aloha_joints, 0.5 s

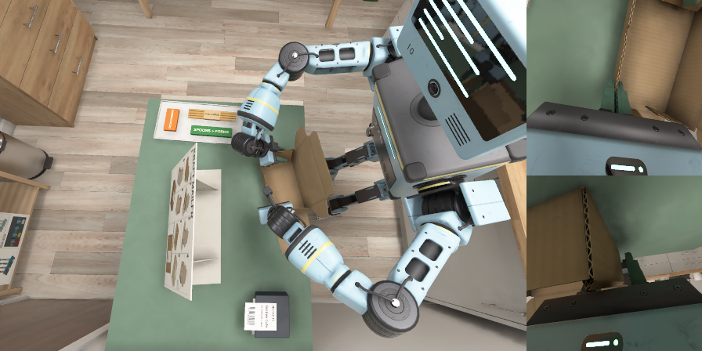R joints 114 11 -110 68 -47 98 51, 433 -63 885, -71 0 -71, 1 -100 -1, 38. L joints 132 38 -123 102 -67 46 -36, 512 133 895, 3 -38 -92, -100 -6 -1, 3. Torso joints 415. Base. Camera 606 261 1770, -9 -27 -96, -99 15 5
[2.307, 0.659, -2.151, 1.775, -1.166, 0.800, -0.636, 0.02, 1.998, 0.192, -1.920, 1.186, -0.821, 1.713, 0.898, 0.35, 0.415, 0.000, 0.000, 0.000]

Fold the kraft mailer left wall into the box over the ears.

[2.297, 0.655, -2.152, 1.770, -1.164, 0.805, -0.650, 0.01, 1.997, 0.149, -1.932, 1.146, -0.844, 1.767, 0.852, 0.08, 0.415, 0.000, 0.000, 0.000]
